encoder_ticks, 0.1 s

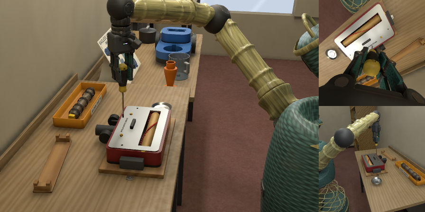R joints 136 39 72 93 125 101 -77, 687 -180 242, 0 -1 -100, 79 62 0, 31. Torso joints 403. Camera 432 1051 744, 9 -89 -44, -99 -11 2
3597,2496,2865,3108,3471,3199,1176,31,403

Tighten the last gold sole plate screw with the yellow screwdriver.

3559,2487,2918,3104,3452,3215,909,21,403
